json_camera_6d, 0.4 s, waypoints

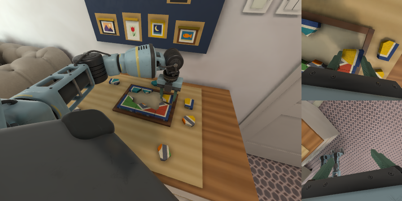R 489 251 -43, 0 70 71, 73 49 -48, 110. L 90 -17 604, 1 70 72, 95 22 -23, 55. Base. Head 43 46. Camera 477, 0 -70 -71
{"right": {"position": [0.489, 0.251, -0.043], "rotation": [0.681, -0.524, 0.512, 0.732, 0.486, -0.477], "gripper": 0.110}, "left": {"position": [0.090, -0.017, 0.604], "rotation": [0.318, -0.683, 0.658, 0.948, 0.223, -0.227], "gripper": 0.055}, "base": [0.000, 0.000, 0.000], "head": [0.749, 0.796]}

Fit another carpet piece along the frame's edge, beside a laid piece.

{"right": {"position": [0.489, 0.251, -0.043], "rotation": [0.681, -0.524, 0.511, 0.732, 0.486, -0.477], "gripper": 0.110}, "left": {"position": [0.090, -0.015, 0.605], "rotation": [0.318, -0.683, 0.657, 0.948, 0.222, -0.229], "gripper": 0.053}, "base": [0.000, 0.000, 0.000], "head": [0.749, 0.796]}
